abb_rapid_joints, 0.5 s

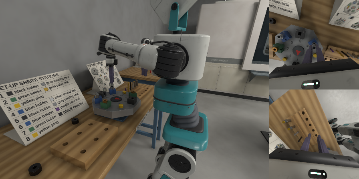R joints 105 80 -98 121 -84 95 -13, 362 -361 192, 0 0 -100, -81 59 0, 30. L joints 98 -13 -98 47 -78 88 -96, 513 -100 181, 0 0 -100, 42 -91 0, 16. Torso joints 380. Base. Camera -45 691 472, 40 -85 -35, -90 -43 2
T_ROB_R: MoveAbsJ [105.4,79.5,-97.6,120.7,-83.8,95.0,-12.9], vmax, fine, tool0;
T_ROB_R: g_MoveTo 29.8;
T_ROB_L: MoveAbsJ [98.2,-13.4,-98.0,47.2,-77.5,87.9,-95.6], vmax, fine, tool0;
T_ROB_L: g_MoveTo 16.3;
Set_torso [380.4];
Set_base [0.0,0.0,0.0];

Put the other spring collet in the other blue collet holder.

T_ROB_L: MoveAbsJ [96.9,-13.7,-98.8,46.9,-78.2,86.8,-95.7], vmax, fine, tool0;
T_ROB_L: g_MoveTo 0.0;
